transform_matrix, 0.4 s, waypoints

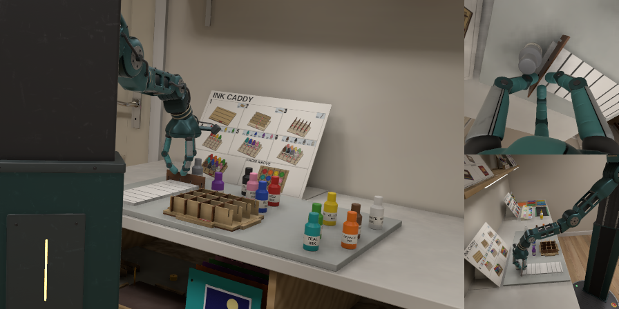R 517 -366 60, 0 0 -100, -65 76 0, 15, tips 0 -16 152, 14 8 153, -14 8 152. Base. Camera -1110 10 405, 94 -30 -17, -29 -95 7
matrix: -0.756 -0.655 0.000 0.517 -0.655 0.756 -0.003 -0.366 0.002 -0.002 -1.000 0.060; gripper: 0.015; thumb: 0.000 -0.016 0.152; index: 0.014 0.008 0.153; middle: -0.014 0.008 0.152
base: 0.000 0.000 0.000

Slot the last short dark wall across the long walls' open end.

matrix: -0.756 -0.655 0.001 0.517 -0.655 0.756 -0.004 -0.366 0.002 -0.004 -1.000 0.051; gripper: 0.001; thumb: 0.000 -0.009 0.152; index: 0.007 0.004 0.152; middle: -0.008 0.004 0.152
